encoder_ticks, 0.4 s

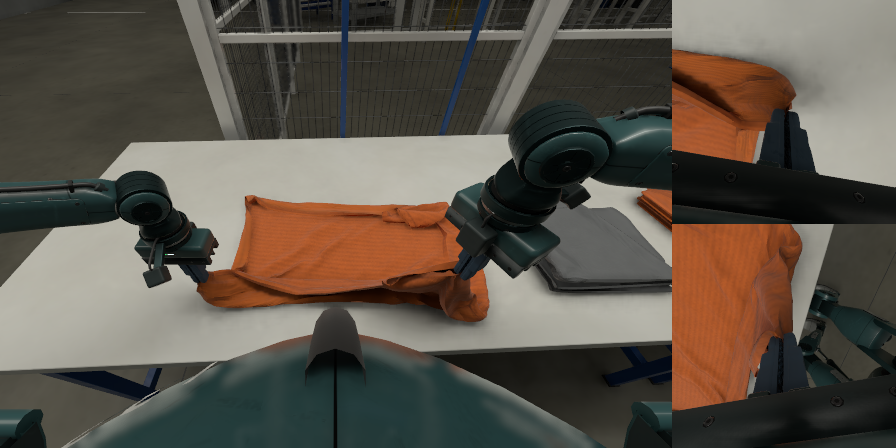R joints 101 59 -96 135 96 -88 -42, 319 -196 1005, 1 1 -100, -89 -46 -1, 2. L joints 97 62 -118 118 83 -70 56, 380 272 883, -1 1 -100, 1 100 1, 3. Torso joints 414. Base. Head 0 48. Camera 108 0 1340, 67 0 -74, 0 -100 0
3194,2715,954,3584,3138,1049,1575,2,3153,2752,704,3392,2987,1255,2688,3,414,0,0,2048,2047,2595

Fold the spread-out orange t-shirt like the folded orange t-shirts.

3214,2719,977,3566,3196,1018,1555,0,3163,2761,711,3404,2994,1241,2690,0,414,0,0,2048,2046,2595
